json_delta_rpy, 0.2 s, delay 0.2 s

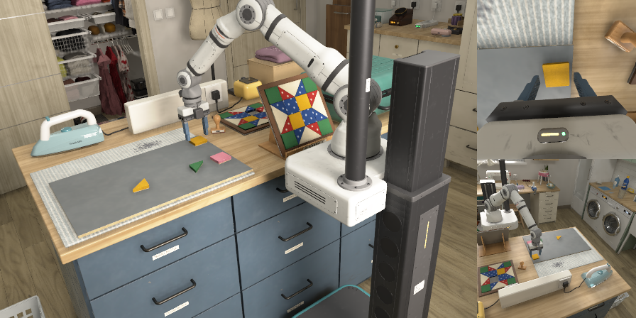R 624 248 42, 0 0 -100, 4 -100 0, 69. Base. Camera -754 918 683, 76 -47 -45, -55 -83 -8

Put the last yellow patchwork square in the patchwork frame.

{"arm": {"position": {"x": -0.1, "y": -0.3, "z": -2.6}, "grip": 0.46}}
